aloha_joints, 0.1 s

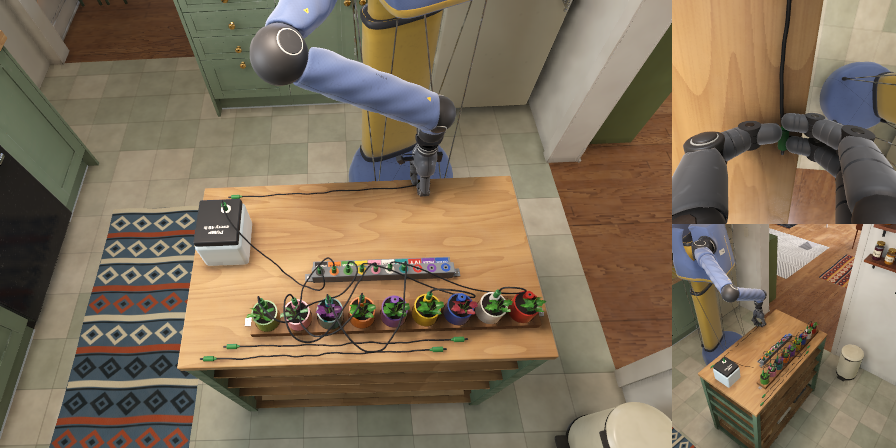R joints 86 46 -124 119 -58 -20 -3, 547 -265 886, 0 0 -100, -95 32 0, 2, tips 0 -14 159, 15 6 159, -15 13 160. Torso joints 911. Base. Camera 1235 -769 2071, -48 15 -87, 37 93 -4
[1.504, 0.810, -2.171, 2.085, -1.014, -0.345, -0.055, 0.01, 0.000, -0.014, 0.159, 0.015, 0.006, 0.159, -0.015, 0.013, 0.160, 0.911, 0.000, 0.000, 0.000]

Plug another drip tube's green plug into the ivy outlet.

[1.504, 0.810, -2.171, 2.084, -1.014, -0.345, -0.056, 0.00, 0.000, 0.008, 0.142, 0.015, -0.011, 0.148, -0.015, -0.006, 0.148, 0.911, 0.000, 0.000, 0.000]
